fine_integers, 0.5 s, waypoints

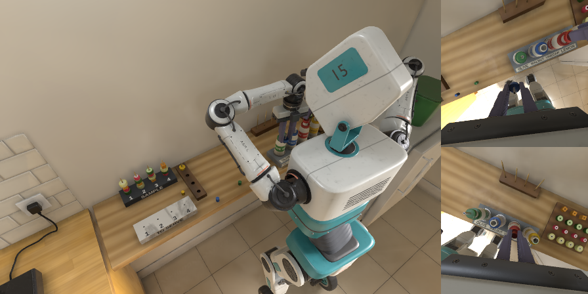R 402 -179 167, 13 5 -99, 37 -93 0, 15. L 314 12 176, 0 0 -100, -14 -99 0, 28. Base. Camera -282 566 921, 65 -28 -71, -43 -90 -4
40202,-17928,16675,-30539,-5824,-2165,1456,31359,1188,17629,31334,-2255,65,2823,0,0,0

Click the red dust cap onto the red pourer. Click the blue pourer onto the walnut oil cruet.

40426,-17992,15682,-30540,-5818,-2175,0,31375,1181,17581,31334,-2252,61,136,-14,0,1
